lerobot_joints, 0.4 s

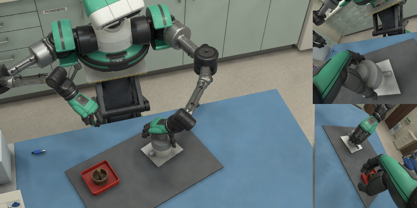R joints 89 67 -54 123 96 -76 6, 449 -157 1029, 1 0 -100, 64 77 1, 28, tips 15 25 125, 24 68 126, 6 68 125, -10 40 66, -21 39 60. L joints 105 25 -90 62 129 -100 -98, 534 89 947, 0 -1 -100, 76 65 0, 96, tips 15 9 124, 21 -103 125, 4 -103 126, -13 -103 121, -28 -101 104. Torso joints 188. Base. Camera 1546 -167 2294, -65 15 -74, 24 97 -1
{"right_j1.pos": 88.9, "right_j2.pos": 66.8, "right_j3.pos": -53.8, "right_j4.pos": 122.8, "right_j5.pos": 95.7, "right_j6.pos": -76.3, "right_j7.pos": 5.8, "right_grip.pos": 29, "right_thumb_x.pos": 14.8, "right_thumb_y.pos": 25.1, "right_thumb_z.pos": 124.5, "right_index_x.pos": 24.0, "right_index_y.pos": 68.2, "right_index_z.pos": 125.5, "right_middle_x.pos": 6.3, "right_middle_y.pos": 68.0, "right_middle_z.pos": 125.3, "right_ring_x.pos": -9.9, "right_ring_y.pos": 40.4, "right_ring_z.pos": 65.8, "right_little_x.pos": -21.3, "right_little_y.pos": 38.7, "right_little_z.pos": 59.5, "left_j1.pos": 105.3, "left_j2.pos": 25.1, "left_j3.pos": -89.6, "left_j4.pos": 61.5, "left_j5.pos": 129.1, "left_j6.pos": -100.3, "left_j7.pos": -98.3, "left_grip.pos": 100, "left_thumb_x.pos": 15.0, "left_thumb_y.pos": 9.2, "left_thumb_z.pos": 123.9, "left_index_x.pos": 21.4, "left_index_y.pos": -103.2, "left_index_z.pos": 125.0, "left_middle_x.pos": 3.7, "left_middle_y.pos": -103.0, "left_middle_z.pos": 125.5, "left_ring_x.pos": -12.9, "left_ring_y.pos": -103.4, "left_ring_z.pos": 121.4, "left_little_x.pos": -28.2, "left_little_y.pos": -101.4, "left_little_z.pos": 104.0, "t1.pos": 188.1, "forward.pos": 0.0, "left.pos": 0.0, "turn_left.pos": 0.0}

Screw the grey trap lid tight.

{"right_j1.pos": 89.1, "right_j2.pos": 66.8, "right_j3.pos": -53.6, "right_j4.pos": 122.9, "right_j5.pos": 95.9, "right_j6.pos": -76.5, "right_j7.pos": 5.9, "right_grip.pos": 29, "right_thumb_x.pos": 15.0, "right_thumb_y.pos": 24.7, "right_thumb_z.pos": 124.5, "right_index_x.pos": 24.0, "right_index_y.pos": 68.2, "right_index_z.pos": 125.6, "right_middle_x.pos": 6.3, "right_middle_y.pos": 68.0, "right_middle_z.pos": 125.4, "right_ring_x.pos": -9.9, "right_ring_y.pos": 40.2, "right_ring_z.pos": 65.0, "right_little_x.pos": -20.7, "right_little_y.pos": 38.7, "right_little_z.pos": 59.1, "left_j1.pos": 109.4, "left_j2.pos": 40.4, "left_j3.pos": -92.4, "left_j4.pos": 82.4, "left_j5.pos": 128.0, "left_j6.pos": -74.2, "left_j7.pos": -61.5, "left_grip.pos": 100, "left_thumb_x.pos": 14.9, "left_thumb_y.pos": 9.9, "left_thumb_z.pos": 124.1, "left_index_x.pos": 21.3, "left_index_y.pos": -103.3, "left_index_z.pos": 125.5, "left_middle_x.pos": 3.7, "left_middle_y.pos": -103.2, "left_middle_z.pos": 125.5, "left_ring_x.pos": -12.8, "left_ring_y.pos": -102.8, "left_ring_z.pos": 121.3, "left_little_x.pos": -28.5, "left_little_y.pos": -102.1, "left_little_z.pos": 104.0, "t1.pos": 187.1, "forward.pos": 0.0, "left.pos": 0.0, "turn_left.pos": 0.0}
